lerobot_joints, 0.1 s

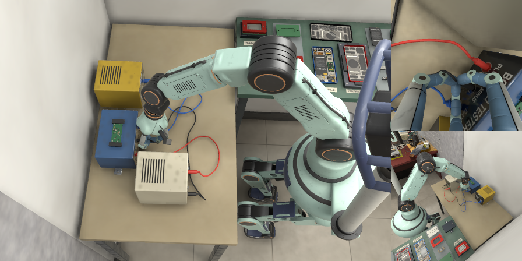R joints 3 25 98 22 41 -29, 523 34 839, 14 23 -96, 97 16 18, 1, tips 0 -7 132, 9 4 132, -8 2 132. Torso joints 163. Base. Camera 324 506 1995, 4 -42 -91, -99 -15 3
{"j1.pos": 2.8, "j2.pos": 24.6, "j3.pos": 97.8, "j4.pos": 22.1, "j5.pos": 41.1, "j6.pos": -29.1, "grip.pos": 1, "thumb_x.pos": 0.0, "thumb_y.pos": -7.3, "thumb_z.pos": 132.2, "index_x.pos": 8.8, "index_y.pos": 4.4, "index_z.pos": 132.1, "middle_x.pos": -7.7, "middle_y.pos": 2.2, "middle_z.pos": 131.7, "t1.pos": 163.0, "forward.pos": 0.0, "left.pos": 0.0, "turn_left.pos": 0.0}

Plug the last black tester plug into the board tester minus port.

{"j1.pos": 2.8, "j2.pos": 25.0, "j3.pos": 97.1, "j4.pos": 22.0, "j5.pos": 41.4, "j6.pos": -29.0, "grip.pos": 7, "thumb_x.pos": 0.0, "thumb_y.pos": -17.0, "thumb_z.pos": 132.1, "index_x.pos": 13.9, "index_y.pos": 7.8, "index_z.pos": 131.6, "middle_x.pos": -13.7, "middle_y.pos": 7.7, "middle_z.pos": 132.1, "t1.pos": 162.9, "forward.pos": -0.2, "left.pos": 0.0, "turn_left.pos": 0.0}
